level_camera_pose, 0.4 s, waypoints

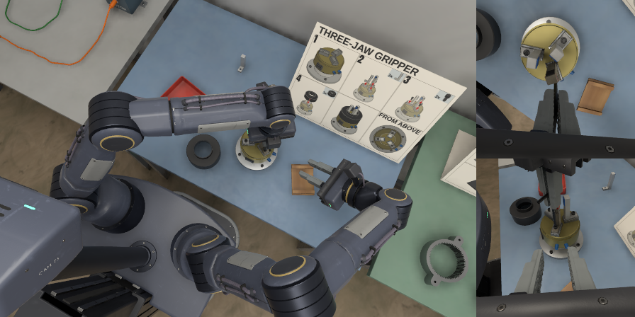R 181 826 196, -63 57 52, 64 0 77, 28. L 79 848 279, 0 100 0, 99 0 16, 4. Base. Camera 1915, 0 96 26, 100 0 0
R545707299437557552564500577028 L520712320500600500599500516004 B500500500

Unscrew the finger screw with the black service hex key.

L520712320500600500575500433000
